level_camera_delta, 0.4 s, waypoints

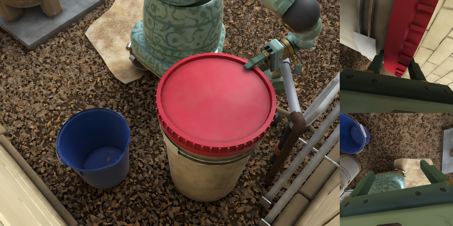R -468 627 994, -1 100 0, -71 -1 71, 110. L 248 825 736, -85 30 -43, -25 -95 -16, 54. Camera 1326, -2 82 57, 100 2 0

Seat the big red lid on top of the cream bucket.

R499500500500500500500 L498509499498500502490
